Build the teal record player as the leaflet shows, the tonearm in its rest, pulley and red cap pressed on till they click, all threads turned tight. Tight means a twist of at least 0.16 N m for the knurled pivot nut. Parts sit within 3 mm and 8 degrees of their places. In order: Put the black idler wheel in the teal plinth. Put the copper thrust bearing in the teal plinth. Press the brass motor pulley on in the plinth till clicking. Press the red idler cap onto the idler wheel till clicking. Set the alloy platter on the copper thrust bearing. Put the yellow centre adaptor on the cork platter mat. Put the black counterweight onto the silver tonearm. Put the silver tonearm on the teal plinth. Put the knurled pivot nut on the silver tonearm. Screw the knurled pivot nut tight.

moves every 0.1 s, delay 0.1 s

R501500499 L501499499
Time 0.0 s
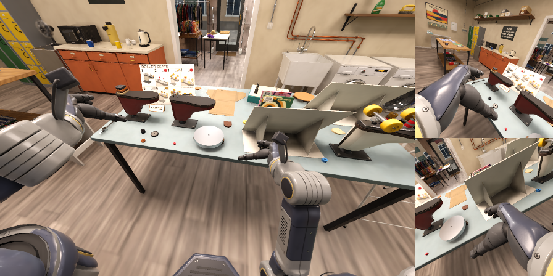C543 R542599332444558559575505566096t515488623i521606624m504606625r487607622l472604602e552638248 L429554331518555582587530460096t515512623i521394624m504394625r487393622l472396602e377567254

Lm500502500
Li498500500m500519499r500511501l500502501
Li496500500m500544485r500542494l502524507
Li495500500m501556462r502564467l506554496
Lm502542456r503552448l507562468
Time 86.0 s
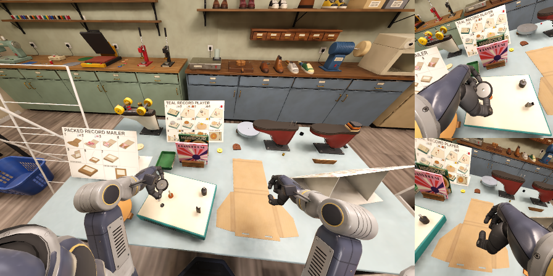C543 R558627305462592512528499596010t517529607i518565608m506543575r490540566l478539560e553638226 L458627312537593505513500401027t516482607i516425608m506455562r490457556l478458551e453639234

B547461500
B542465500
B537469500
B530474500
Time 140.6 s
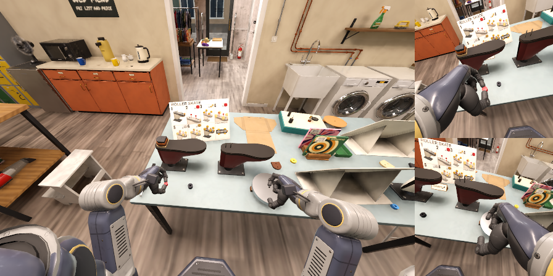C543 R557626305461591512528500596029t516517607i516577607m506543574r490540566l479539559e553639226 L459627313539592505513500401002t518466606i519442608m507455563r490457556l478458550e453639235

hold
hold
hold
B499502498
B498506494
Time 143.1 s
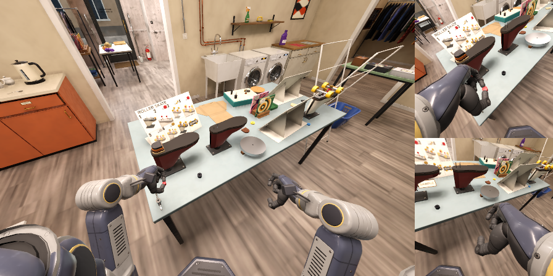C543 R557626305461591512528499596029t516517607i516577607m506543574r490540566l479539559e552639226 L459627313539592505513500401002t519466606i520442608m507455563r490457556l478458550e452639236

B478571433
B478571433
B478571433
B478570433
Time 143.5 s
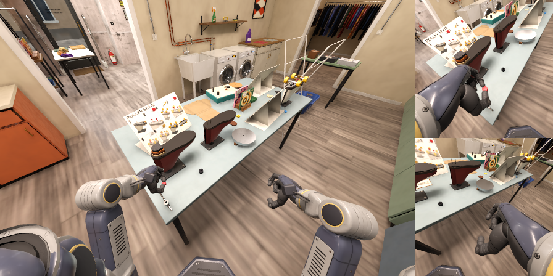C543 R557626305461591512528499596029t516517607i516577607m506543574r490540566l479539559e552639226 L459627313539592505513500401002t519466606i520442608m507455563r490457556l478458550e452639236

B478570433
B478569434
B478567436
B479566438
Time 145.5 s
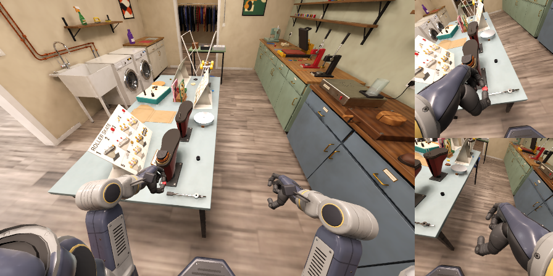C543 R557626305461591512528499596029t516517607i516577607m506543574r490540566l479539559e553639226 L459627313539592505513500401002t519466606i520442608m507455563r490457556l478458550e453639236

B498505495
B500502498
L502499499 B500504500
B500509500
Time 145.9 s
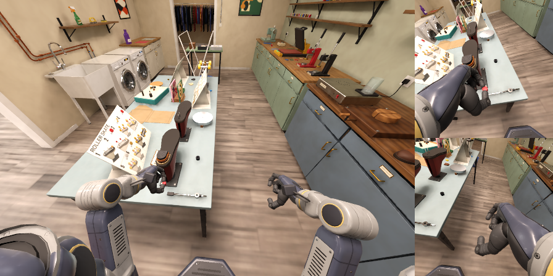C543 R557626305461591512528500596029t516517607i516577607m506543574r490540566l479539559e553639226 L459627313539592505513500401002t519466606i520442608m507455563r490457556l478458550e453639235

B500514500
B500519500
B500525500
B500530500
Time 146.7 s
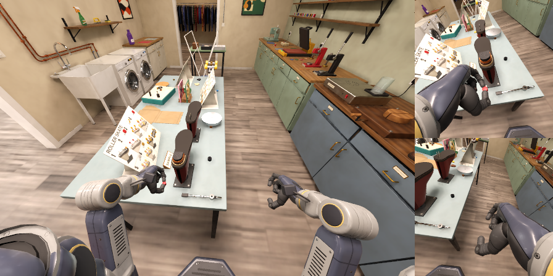C543 R556626305461591512528500596029t516517607i516577607m506543574r490540566l479539559e552639226 L459627313539592505513500401002t519466606i520442608m507455563r490457556l478458550e452639235

B500550500
B500554500
B500557500
B500559500
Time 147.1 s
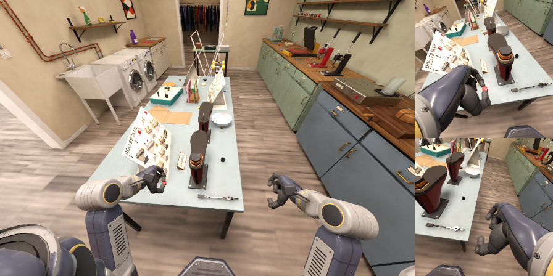C543 R557626305461591512528500596029t516517607i516577607m506543574r490540566l479539559e552639226 L459627313539592505513500401002t519466606i520442608m507455563r490457556l478458550e452639235

B500562500
B500565500
B500567500
B500569500
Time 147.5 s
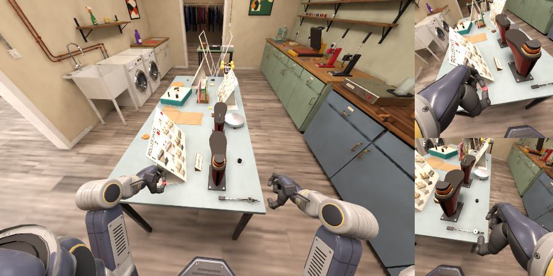C543 R557626305461591512528500596029t516517607i516577607m506543574r490540566l479539559e552639226 L459627313539592505513500401002t519466606i520442608m507455563r490457556l478458550e452639235

B500570500
B500571500
B500571500
B500572500
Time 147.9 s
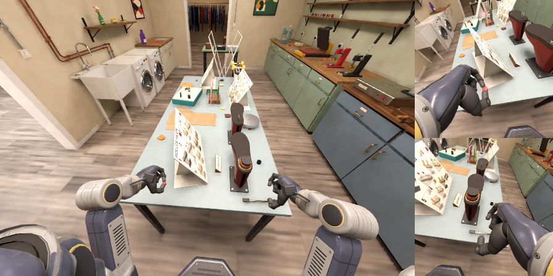C543 R557626305461591512528500596029t516517607i516577607m506543574r490540566l479539559e553639226 L459627313539592505513500401002t519466606i520442608m507455563r490457556l478458550e453639235

B500572500
B500572500
B500571500
B500569500
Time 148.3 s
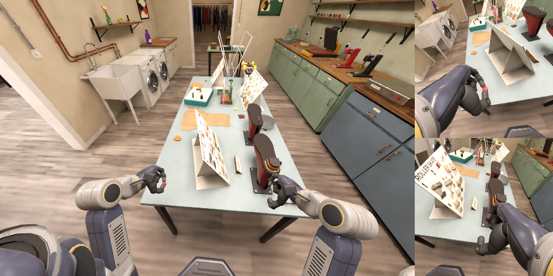C543 R557626305461591512528500596029t516517607i516577607m506543574r490540566l479539559e553639226 L459627313539592505513500401002t519466606i520442608m507455563r490457556l478458550e453639235

B500568500
B500566500
B500564500
B500562500
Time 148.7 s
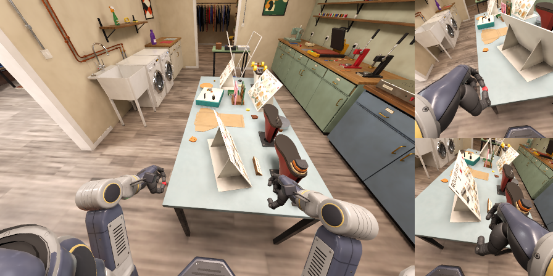C543 R557626305461591512528500596029t516517607i516577607m506543574r490540566l479539559e556639226 L459627313539592505513500401002t519466606i520442608m507455563r490457556l478458550e456639235

B500559500
B500556500
B500553500
B500549500
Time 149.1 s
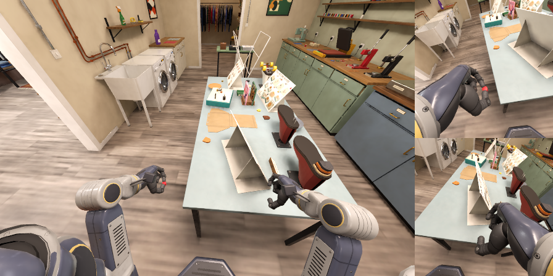C543 R557626305461591512528500596029t516517607i516577607m506543574r490540566l479539559e556639226 L459627313539592505513500401002t519466606i520442608m507455563r490457556l478458550e456639235

B500545500
B500541500
B500537500
B500532500
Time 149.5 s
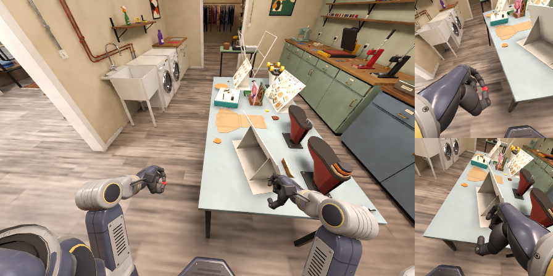C543 R557626305461591512528500596029t516517607i516577607m506543574r490540566l479539559e553639226 L459627313539592505513499401002t519466606i520442608m507455563r490457556l478458550e453639235

B500528500
B500523500
B500518500
B500513500
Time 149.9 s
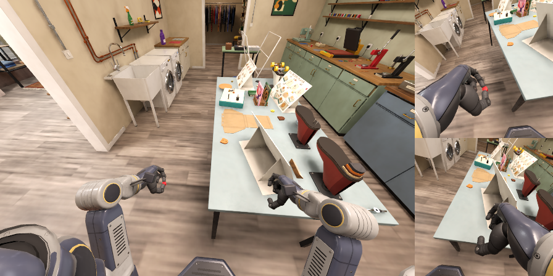C543 R557626305461591512528500596029t516517607i516577607m506543574r490540566l479539559e554639226 L459627313539592505513499401002t519466606i520442608m507455563r490457556l478458550e454639235

B500508500
hold
B502503498
B504506495
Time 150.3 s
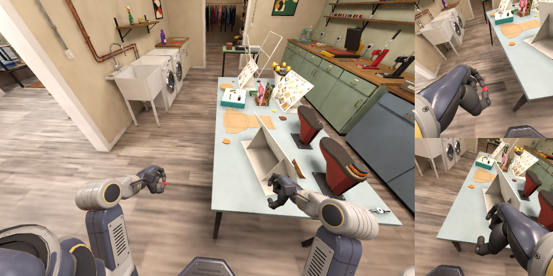C543 R557626305461591512528499596029t516517607i516577607m506543574r490540566l479539559e552639226 L459627313539592505513500401002t519466606i520442608m507455563r490457556l478458550e453639236

B507511493
B510516490
B513521487
B516525485
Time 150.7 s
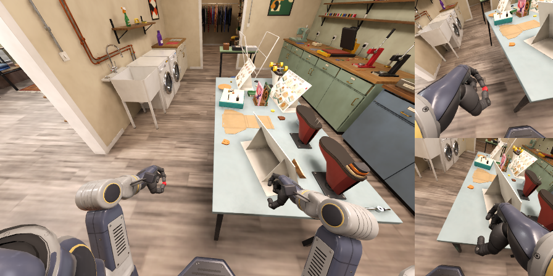C543 R556626305461591512528500596029t516517607i516577607m506543574r490540566l479539559e553639226 L459627313539592505513500401002t519466606i520442608m507455563r490457556l478458550e453639235

B519529482
B521533479
B524537477
B526541475
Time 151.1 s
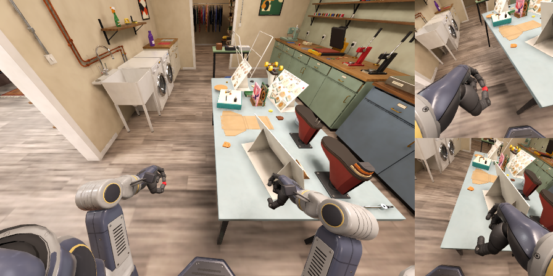C543 R557626305461591512528500596029t516517607i516577607m506543574r490540566l479539559e554639225 L459627313539592505513500401002t519466606i520442608m507455563r490457556l478458550e454639234

B528544472
B531547470
B533550469
B534552467
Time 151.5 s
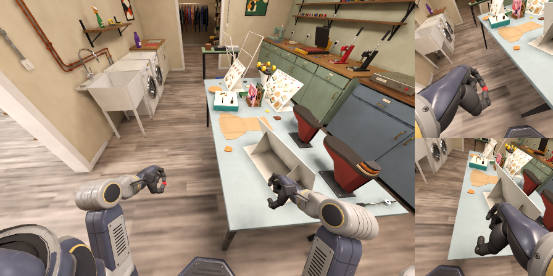C543 R557626305461591512528499596029t516517607i516577607m506543574r490540566l479539559e552639227 L459627313539592505513500401002t519466606i520442608m507455563r490457556l478458550e452639236

B536554465
B538556464
B539558464
B539560463
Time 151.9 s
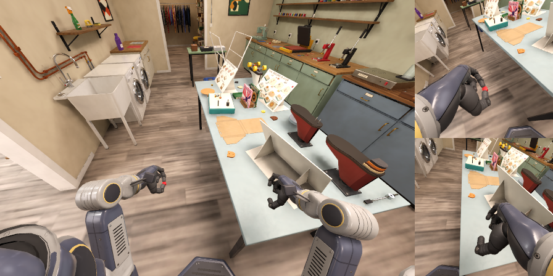C543 R557626305461591512528499596029t516517607i516577607m506543574r490540566l479539559e552639226 L459627313539592505513500401002t519466606i520442608m507455563r490457556l478458550e452639236

B540561462
B540561461
B541561461
B541561461
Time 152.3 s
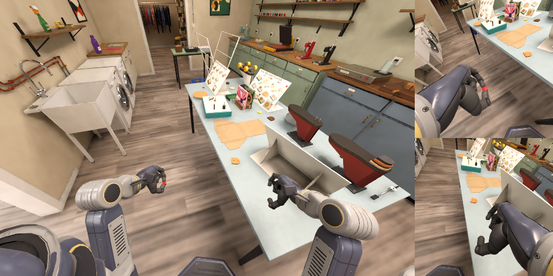C543 R557626305461591512528499596029t516517607i516577607m506543574r490540566l479539559e553639226 L459627313539592505513500401002t519466606i520442608m507455563r490457556l478458550e453639236

B540560462
B540559462
B539559463
B538558464
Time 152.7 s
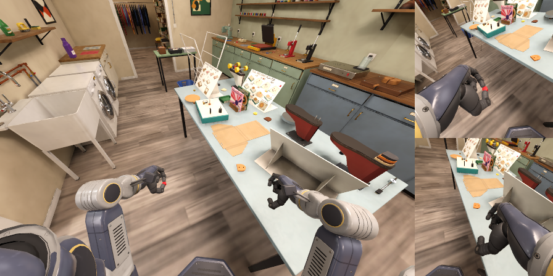C543 R557626305461591512528500596029t516517607i516577607m506543574r490540566l479539559e553639226 L459627313539592505513500401002t519466606i520442608m507455563r490457556l478458550e453639235

B537555465
B535553466
B533551468
B532548469
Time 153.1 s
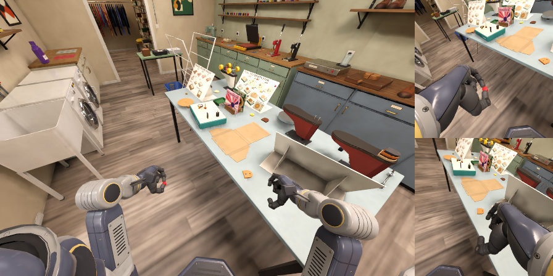C543 R557626305461591512528500596029t516517607i516577607m506543574r490540566l479539559e553638226 L459627313539592505513499401002t519466606i520442608m507455563r490457556l478458550e453639235

B530545471
B527542474
B525539476
B522535478
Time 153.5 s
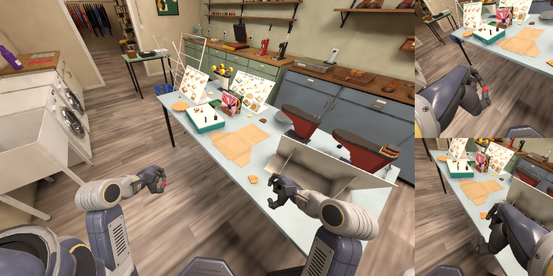C543 R557626304461591512528500596029t516517607i516577607m506543574r490540566l479539559e553638226 L459627313539592505513499401002t519466606i520442608m507455563r490457556l478458550e453639235

B520531480
B517527483
B514523486
B511518489
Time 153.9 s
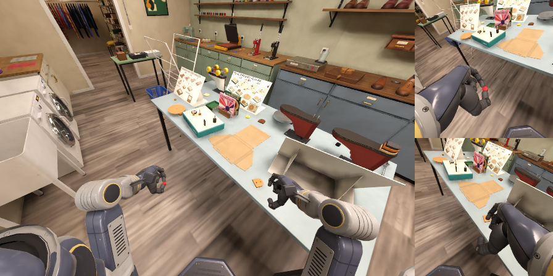C543 R557626304461591512528500596029t516517607i516577607m506543574r490540566l479539559e554638225 L459627313539592505513499401002t519466606i520442608m507455563r490457556l478458550e454639234

B509513492
B506509495
B503504497
B501502498
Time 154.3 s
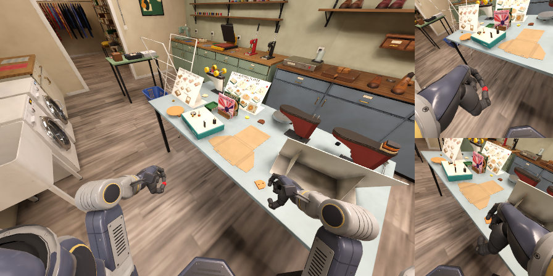C543 R557626304461591512528500596029t516517607i516577607m506543574r490540566l479539559e553638225 L459627312539592505513499401002t519466606i520442608m507455563r490457556l478458550e453639235

B503505497
B506510494
B509515491
B512519488
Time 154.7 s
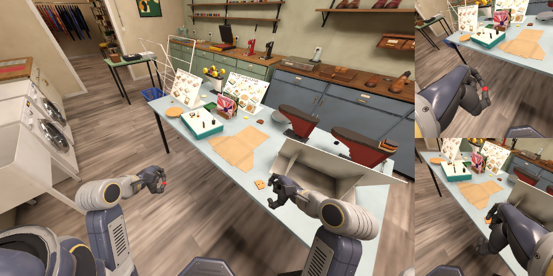C543 R556626305460591512528499596029t516517607i516577607m506543574r490540566l479539559e551639227 L459627313539592505513500401002t519466606i520442608m507455563r490457556l478458550e452639236

B516524485
B518528482
B521532480
B523536478
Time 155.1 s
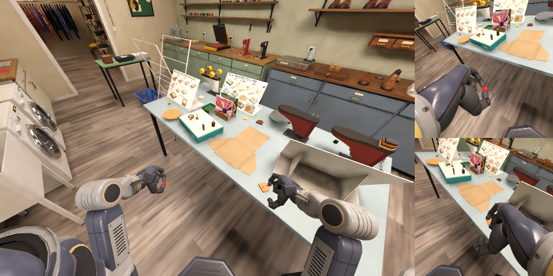C543 R557626305461591512528499596029t516517607i516577607m506543574r490540566l479539559e552639226 L459627313539592505513500401002t519466606i520442608m507455563r490457556l478458550e452639236

B526539475
B528542472
B531546471
B532549469
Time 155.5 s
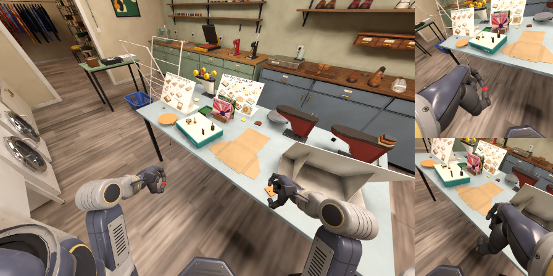C543 R557626305461591512528499596029t516517607i516577607m506543574r490540566l479539559e555639225 L459627313539592505513500401002t519466606i520442608m507455563r490457556l478458550e455639233

B534552467
B536554466
B538556464
B539557463
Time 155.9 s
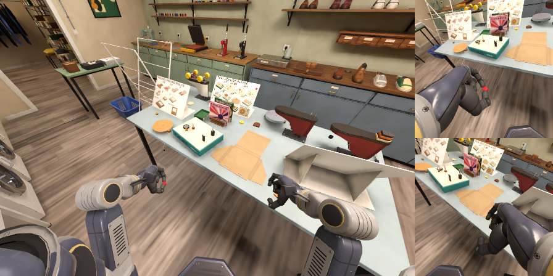C543 R557626305461591512528499596029t516517607i516577607m506543574r490540566l479539559e553639226 L459627313539592505513500401002t519466606i520442608m507455563r490457556l478458550e453639236

B540559462
B540560462
B540560461
B541561461
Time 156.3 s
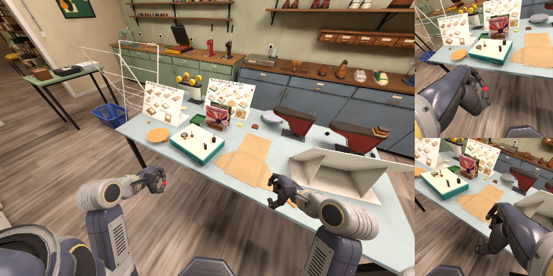C543 R557626305461591512528500596029t516517607i516577607m506543574r490540566l479539559e556639224 L459627313539592505513500401002t519466606i520442608m507455563r490457556l478458550e456639232

B541561461
B541560462
B541559462
B540559462
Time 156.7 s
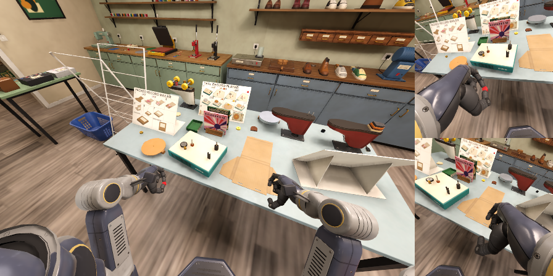C543 R557626305461591512528499596029t516517607i516577607m506543574r490540566l479539559e556639225 L459627313539592505513500401002t519466606i520442608m507455563r490457556l478458550e456639232

B538558463
B537556465
B536553466
B534551467
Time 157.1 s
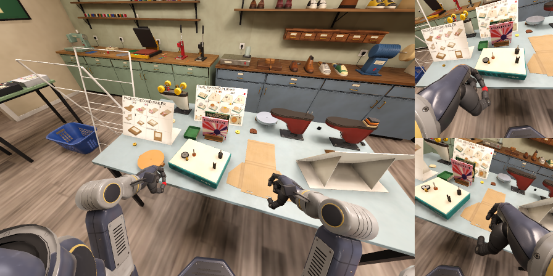C543 R557626305461591512528499596029t516517607i516577607m506543574r490540566l479539559e553639226 L459627313539592505513500401002t519466606i520442608m507455563r490457556l478458550e453639235

B532548469
B530545471
B528542473
B526539475
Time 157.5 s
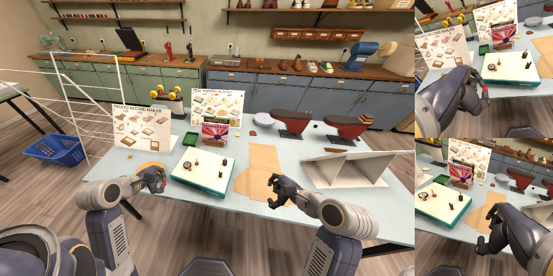C543 R557626305461591512528500596029t516517607i516577607m506543574r490540566l479539559e555638225 L459627313539592505513499401002t519466606i520442608m507455563r490457556l478458550e455639233

B523536478
B520532480
B517527483
B515523486
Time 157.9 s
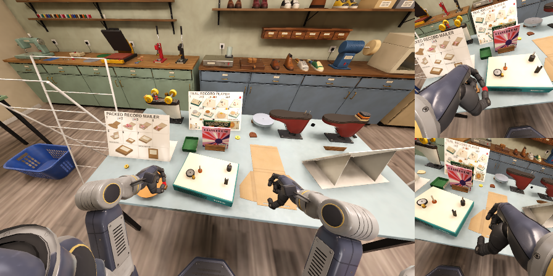C543 R557626304461591512528500596029t516517607i516577607m506543574r490540566l479539559e553638225 L459627313539592505513499401002t519466606i520442608m507455563r490457556l478458550e453639235

B512519488
B509514491
B506509494
hold
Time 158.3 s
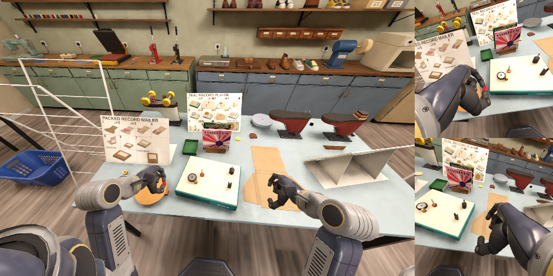C543 R557626304461591512528500596029t516517607i516577607m506543574r490540566l479539559e554638225 L459627312539592505513499401002t519466606i520442608m507455563r490457556l478458550e454639234

hold
hold
hold
hold
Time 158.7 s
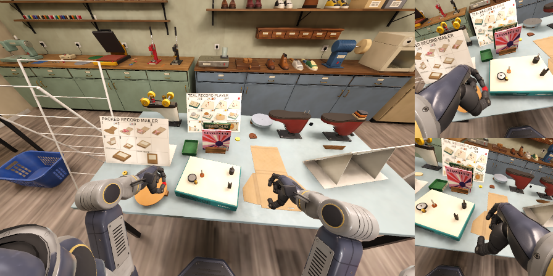C543 R557626305461591512528500596029t516517607i516577607m506543574r490540566l479539559e552639226 L459627313539592505513500401002t519466606i520442608m507455563r490457556l478458550e452639235

hold
hold
hold
hold
L506505506
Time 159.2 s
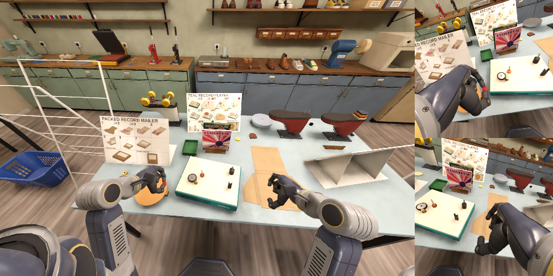C543 R557626305461591512528500596029t516517607i516577607m506543574r490540566l479539559e553639226 L459627313539592505513500401002t519466606i520442608m507455563r490457556l478458550e453639235

L511511515
L516517524501501499500
L520520530502501499500
L523522532502501499500
